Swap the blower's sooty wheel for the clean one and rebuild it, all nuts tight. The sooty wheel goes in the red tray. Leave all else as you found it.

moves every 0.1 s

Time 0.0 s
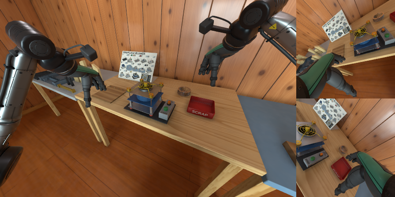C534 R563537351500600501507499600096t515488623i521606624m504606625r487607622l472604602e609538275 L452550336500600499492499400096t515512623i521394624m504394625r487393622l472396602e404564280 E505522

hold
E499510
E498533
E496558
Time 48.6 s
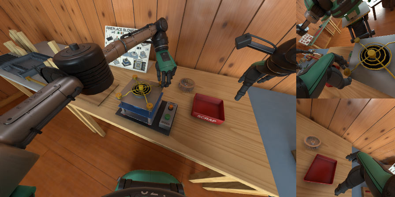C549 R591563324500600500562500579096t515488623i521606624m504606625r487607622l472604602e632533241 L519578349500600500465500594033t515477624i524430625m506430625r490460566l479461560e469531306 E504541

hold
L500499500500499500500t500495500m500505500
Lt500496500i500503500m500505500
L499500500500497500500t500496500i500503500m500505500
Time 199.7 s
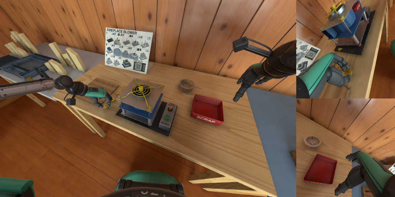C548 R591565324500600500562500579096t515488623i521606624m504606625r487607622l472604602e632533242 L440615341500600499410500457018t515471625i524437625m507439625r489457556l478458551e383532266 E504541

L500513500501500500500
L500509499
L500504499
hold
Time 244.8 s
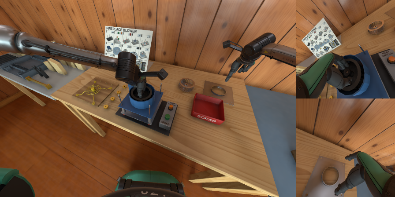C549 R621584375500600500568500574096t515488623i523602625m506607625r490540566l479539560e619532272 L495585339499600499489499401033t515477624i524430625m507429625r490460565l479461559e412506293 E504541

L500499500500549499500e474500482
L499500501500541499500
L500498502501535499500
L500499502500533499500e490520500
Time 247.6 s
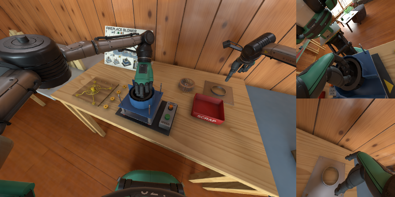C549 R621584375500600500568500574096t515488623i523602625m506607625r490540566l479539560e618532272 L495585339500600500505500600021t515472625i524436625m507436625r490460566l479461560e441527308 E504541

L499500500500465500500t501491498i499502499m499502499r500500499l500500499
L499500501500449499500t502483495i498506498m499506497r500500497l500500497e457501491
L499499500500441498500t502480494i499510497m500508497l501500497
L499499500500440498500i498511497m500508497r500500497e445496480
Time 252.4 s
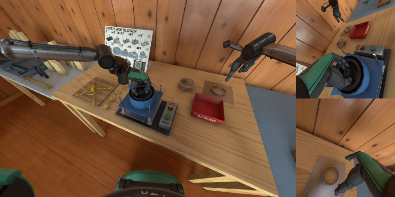C549 R621584374500600500568500574096t515488623i523602625m506607625r490540566l479539560e619532272 L495585339499600501410499457033t514477624i524429625m506429625r490460566l479461559e403514288 E504541

L500500501499535500500
L500501501499542501500
L500500500500549501500e524520521
L501500500500555500500
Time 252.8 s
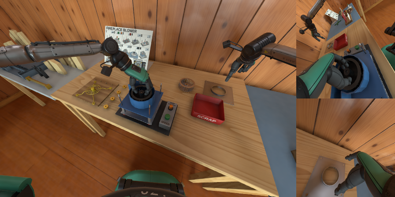C549 R621584375500600500568500574096t515488623i523602625m506607625r490540566l479539560e619532272 L495585339499600500402499518033t514477624i524429625m506429625r490460566l479461559e408524295 E504541

L501500500500558500500e544510526
L501501499500560501500
L501500500500560502500
L501500500500560502500e556500516
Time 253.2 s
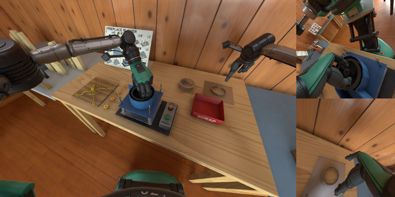C549 R621584375500600500568500574096t515488623i523602625m506607625r490540566l479539560e618532272 L495585339501600500442500581033t514477624i524429625m506429625r490460566l479461559e428528305 E504541

L500500500501560502500
L500499500501544502500
L500499500501520502500
L499500500501505502500
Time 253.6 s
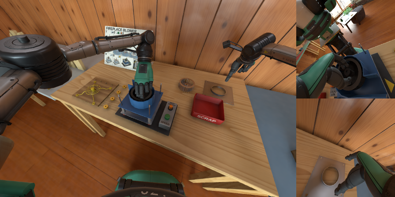C549 R621584375500600500568500574096t515488623i523602625m506607625r490540566l479539560e618532272 L495585339501600499510500600033t514477624i524429625m506429625r490460566l479461559e442528308 E504541

hold
hold
Lt501498500i500502500m500502500
Lt501495500i500505500m500505500
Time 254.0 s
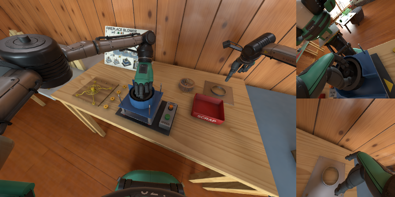C549 R621584375500600500568500574096t515488623i523602625m506607625r490540566l479539560e618532272 L495585339500600500511500599032t515477624i524430625m506430625r490460566l479461559e442528308 E504541

hold
Lt500496500i500505500m500505500
L500499500500499500500t500496500i500505500m500505500
L500499500500496500500i500505500m500505500
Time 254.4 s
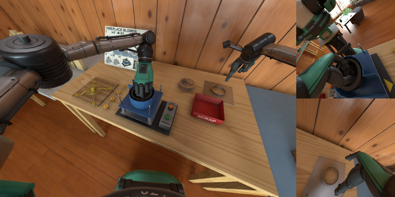C549 R621584375500600500568500574096t515488623i523602625m506607625r490540566l479539560e619532272 L495585339500600500511500599021t515472624i524435625m506436625r490460566l479461559e442528308 E504541

L500500500500490500500t500501500i500500499m500505500
L500500500500482500500t500496499i499503499m500502499e489498499
L499500501500465499500t501488496i499506498m500505497r500500498l500500498
L499500501501449499500t502480494i499509498m500508496r500500497l501500497e456499491
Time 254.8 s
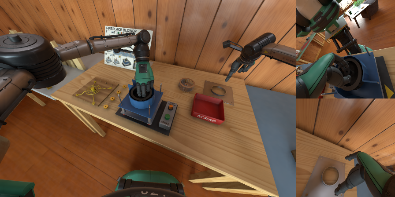C549 R621584375500600500568500574096t515488623i523602625m506607625r490540566l479539560e618532272 L495585339499600500481500598019t514471624i524436625m506437625r490460565l479461559e436527307 E504541

L498499500500442499500t503481494i499510497
L498499500500440498500m499509496r500500497l501499497e445496480
L499499500500440498500i498510497r500500497
L499499500500441498500l500500498e453489473
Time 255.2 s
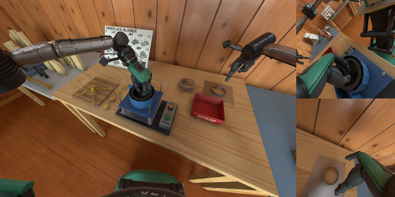C549 R621584374500600500568500574096t515488623i523602625m506607625r490540566l479539560e619532272 L495585339499600500412499548017t514469624i524437625m506438625r490460561l479460555e415526299 E504541

L499499500500446498500r500500497l500500498
L499498499501451498500e476477479
L500498499501456498500i498511497r500499497l500499498
L500498499500461498500e495469487
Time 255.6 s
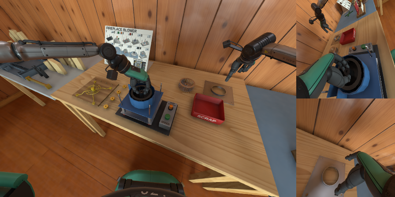C549 R621584374500600500568500574096t515488623i523602625m506607625r490540566l479539560e619532272 L495585339499600500403499476017t515470624i524437625m506438625r491460558l479460553e403517290 E504541

L500498499500466499500
L501499499500467500500r499499499l500499499e504480496
L501499499500465500500e501501501
L501499499500462500500e499513505
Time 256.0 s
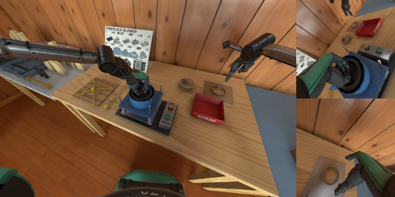C549 R621584375500600500568500574096t515488623i523602625m506607625r490540566l479539560e618532272 L495585339500600499423499436017t514470624i523437625m506439625r490459557l479459552e404510288 E504541

L501499500501460500500t504482494r500499499l500499499
L501499499501453500500
L502499500500445500500
L502499500500441500500e546492525
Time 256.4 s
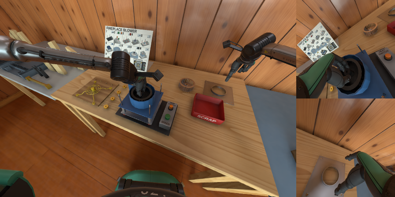C549 R621584375500600500568500574096t515488623i523602625m506607625r490540566l479539560e619532272 L495585339500600499489500401017t514470624i523437625m505439624r490458556l478458551e412512295 E504541

L502499500500440500500
L502499500500440500500e552500521
L501499501500440500500
L501500500499440501500e549505513
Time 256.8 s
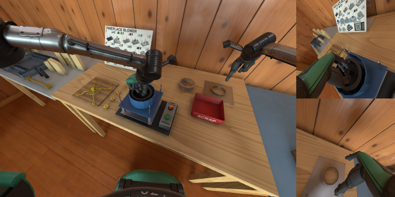C549 R621584375500600500568500574096t515488623i523602625m506607625r490540566l479539560e619532272 L494585339501600501570500429017t513470624i523438625m505439624r490458556l478458551e432512303 E504541

L501500500499442501500t505480494m500506498r500499500e548493506
L501499500499460501500e533490501
L501499501499483500500
hold
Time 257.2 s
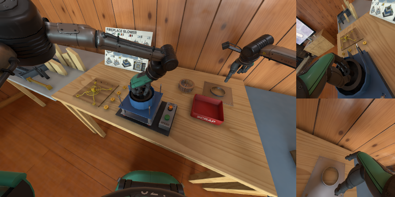C548 R621585375500600500568500574096t515488623i523602625m506607625r490540566l479539560e618533272 L495586339500600500598500479017t514470624i523437626m505439625r490457556l478458551e445511305 E504541

L500500501500500500500
hold
Lt505484495i499509497
Lt502493498i500504499m500503499
Lt500501500i500499500m500499500
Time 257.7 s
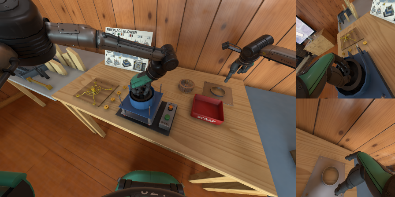C548 R621585375500600500568500574096t515488623i523602625m506607625r490540566l479539560e618532272 L495586339500600501598500479017t514470624i524437626m505439625r490457556l478458551e445511305 E504541

L500500501499501500500t500501500
L500500501499503500500t500501500i499498500m500498500
L500500500500508500500t501502500i500498500m500498500
L500499499500515500500t501504500i500495500m500495500
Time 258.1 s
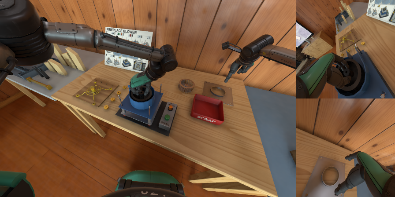C548 R621585375500600500568500574096t515488623i523602625m506607625r490540566l479539560e618532272 L495586339500600501596500471023t514473624i523435626m505436625r490457556l478458551e444510305 E504541

L500499500500532501500t501506500i500494500m500493500r500500503l500500503e484490495
L500500500500549501500t501504500m501494500r500502506l501502505
L500499499500557501500i500498500r500501504l501503506e461488488
L499498499500559501500t501500500r500502506l500501503
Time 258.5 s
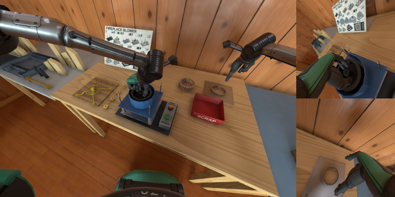C549 R621584374500600500568500574096t515488623i523602625m506607625r490540566l479539560e618532272 L495584339500600500553500415033t515478624i523429626m506429625r490458561l479460556e433505301 E504541

L499499499500560500500r500502503l500500502e450497481
L499499500500559500500r500502503l500500502
L499499500500558500500r500500502e452507477
L499500500500556500500e461505478
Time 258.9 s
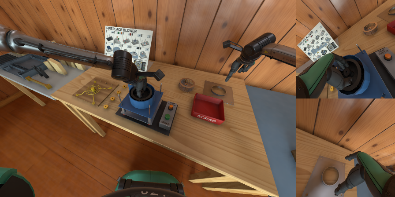C549 R621584375500600500568500574096t515488623i523602625m506607625r490540566l479539560e619532272 L495585339499600499479499402033t515477624i523429626m506429625r490460565l478460558e413505293 E504541

L499499500501549500500l500500501e475502483
L500499501501541499500
L500499501500536499500l500501501
L499499502500534499500e489522500
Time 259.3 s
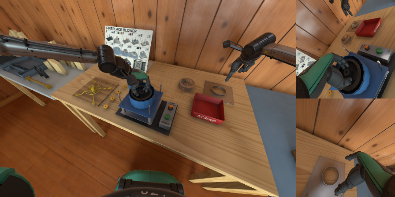C549 R621584374500600500568500574096t515488623i523602625m506607625r490540566l479539560e618532272 L495584339499600501419500441033t515477624i523429626m506429625r490460566l478461559e405507288 E504541

L499500502500534500500
L499501501500535500500l501500500
L500500501499536500500
L500500501499541501500
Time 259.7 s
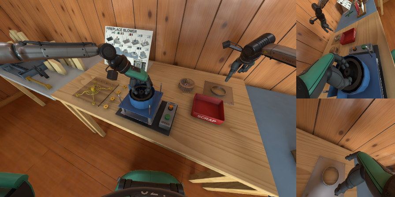C549 R621584375500600500568500574096t515488623i523602625m506607625r490540566l479539560e619532272 L495585339499600500402499483033t515477624i523429626m506429625r490460566l479461560e404519291 E504541

L500500500500549501500e521521519
L500501499500555500500
L501500500500558500500e544510526
L501500500500560501500
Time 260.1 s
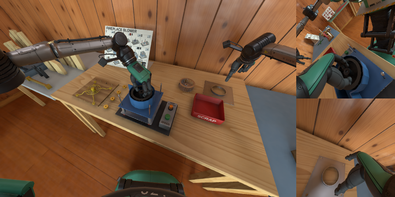C549 R621584374500600500568500574096t515488623i523602625m506607625r490540566l479539560e619532272 L495585339500600500418500557033t515477624i523429626m506429625r490460566l479461560e416526300 E504541

L501500499500560502500
L501501499500560502500e555501516
L501500500501560502500
L500499500501544502500
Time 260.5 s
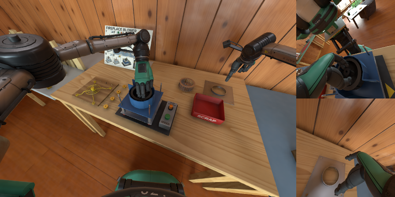C549 R621584374500600500568500574096t515488623i523602625m506607625r490540566l479539560e618532272 L495584339502600500502500600033t515477624i523429626m506429625r490460566l479461560e438527307 E504541

L500499500500520502500
L499499500501505502500
L498500500
hold
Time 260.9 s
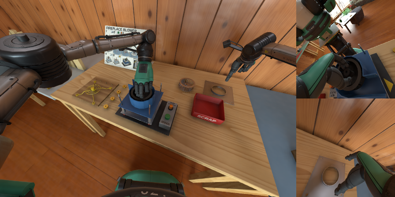C549 R621584374500600500568500574096t515488623i523602625m506607625r490540566l479539560e619532272 L495584339500600500511500599033t515477624i523429626m506429625r490460566l479461560e442527308 E504541

Li500501499
Lt500496500i500506499m500505500
Li500505500
Lm500505500
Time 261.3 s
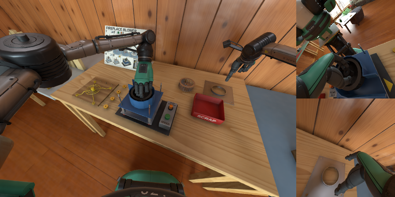C549 R621584374500600500568500574096t515488623i523602625m506607625r490540566l479539560e618532272 L495584339500600500511500599027t515475624i523434625m506433625r490460566l479461560e442527308 E504541

Lt500497500i500503500m500505500
L500499500500499500500t500497500i500505500m500505500
L500499500500498500500t500497500m500505500
L500500500500493500500t500496500i500499500m500499500
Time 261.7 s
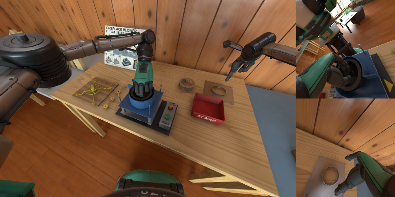C549 R621584374500600500568500574096t515488623i523602625m506607625r490540566l479539560e619532272 L495584339500600500509500600020t515472624i524437626m507436626r490460566l479461560e442527308 E504541

L500500500500487500500i500502499m500503498e492498499
L499500501500472499500t501489497i499506498m499507497r500500498l500500498
L499500501500455499500t502483494i499510497m499511496r500500497e463500493
L499500500500444499500t502483494i498511497l501500497
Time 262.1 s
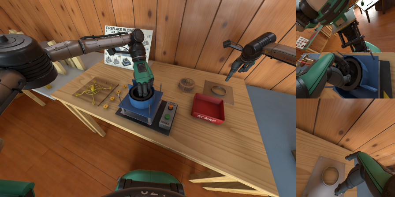C549 R621584374500600500568500574096t515488623i523602625m506607625r490540566l479539560e618532272 L495584339499600500469499595018t515470624i524437625m506437625r490460564l479461558e433527306 E504541

L499499500500440499500t502483495i498511497m500511496r500500497e446497482
L499499501500439498500t502483495r500500497l501499497
L499499501500440498500e450490473
L499499501500444498500r500500497l500500498
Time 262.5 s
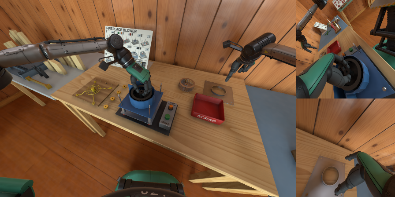C549 R621584375500600500568500574096t515488623i523602625m506607625r490540566l479539560e619532272 L495585339499600500407499536017t515469624i524438625m506437625r491460561l479460555e412525298 E504541

L499499501501449498500l500500498e471480477
L499499500501453498500r499499497l500500498e482471481
L499498500501459499500
L500498500500465499500l500499498
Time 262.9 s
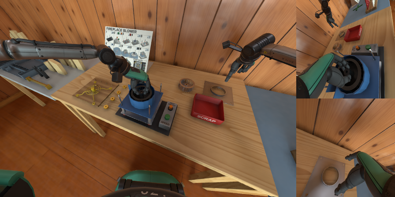C549 R621584375500600500568500574096t515488623i523602625m506607625r490540566l479539560e618532272 L495585339499600500405499467017t515469624i524438625m506438625r490459558l479460553e403514289 E504541

L500499500500467499500
L499499499500466500500r500499499l500499499e502491498
L500499499500464500500e498511503
L500499500500462499500e500521508
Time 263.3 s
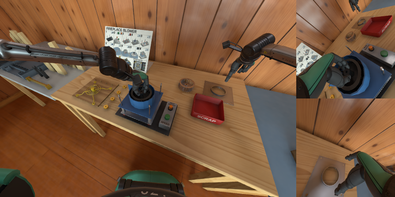C549 R621585375500600500568500574096t515488623i523602625m506607625r490540566l479539560e618532272 L495585339500600500439500421017t515470624i524438625m506438625r490458557l478459551e403511288 E504541

Re500501501 L500499500500458499500r500499499e509520514
L500500500500449500500
L500500500500443500500
L500500500500440500500e548495526
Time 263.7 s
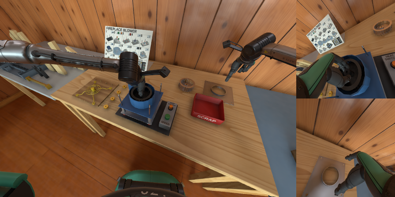C549 R621584375500600500568500574096t515488623i523602625m506607625r490540566l479539560e618532272 L495584339500600500511500401017t515470624i524438625m506438625r490458556l478459551e412516296 E504541

L500500500499440499500e554494523
L500500500499440500500e554497519
L500500499499440500500e553497514
Re500500499 L500501499499440500500e553484506
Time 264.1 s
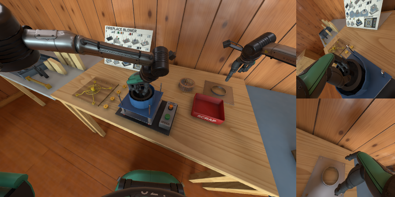C549 R621584374500600500568500574096t515488623i523602625m506607625r490540566l479539560e618532272 L495584339501600501578500437017t514470624i524439625m506438625r490458556l478459551e434513304 E504541

L500500499499449500500e544482500
L500500499499472500500t504481494m500508497l500499500
L500500500499491500500
hold
